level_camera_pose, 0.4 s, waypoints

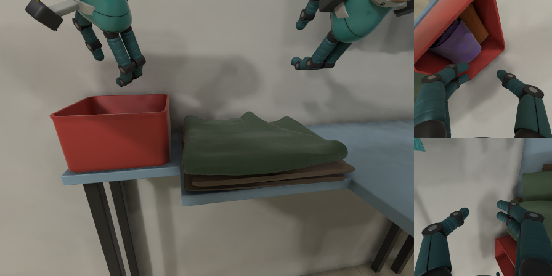R 179 -26 398, -12 34 93, 5 94 -34, 49, tips 0 -34 146, 12 33 147, -12 33 147. L -171 12 370, -27 73 63, -77 -56 31, 50, tips 0 34 146, 12 -33 146, -12 -33 147. Base. Head -8 23. Camera 979, 0 39 92, 100 0 0
R545493350488534593505594466049t500500500i500500500m500500500 L457503343473573563423444531050t500500500i500500500m500500500 B500500500 E500500

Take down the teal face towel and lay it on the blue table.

Rt500501500 L458499340474554580454420539050
